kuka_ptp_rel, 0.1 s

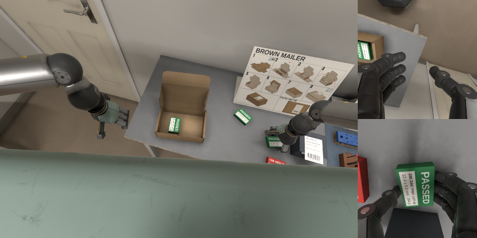R joints 66 64 -119 91 -42 -16 112, 380 -464 23, 1 -10 -100, 100 5 0, 51, tips 0 -35 145, 23 34 147, 0 34 147, -23 34 147. L joints 72 63 -95 132 -75 -26 66, 370 265 206, 12 -1 -99, -1 100 -1, 40, tips 0 30 145, 23 -28 146, 0 -28 147, -23 -28 146. Torso joints 918. Base. Head 3 66. Camera 115 2 821, 41 2 -91, 5 -100 0

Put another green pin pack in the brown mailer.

R: PTP_REL {A1 1.79, A2 1.99, A3 0.80, A4 2.81, A5 -2.53, A6 -0.65, A7 0.38}
R: GRIP(36.3)
L: PTP_REL {A1 -0.03, A2 0.07, A3 -0.02, A4 0.07, A5 0.04, A6 -0.06, A7 -0.02}
L: GRIP(39.6)
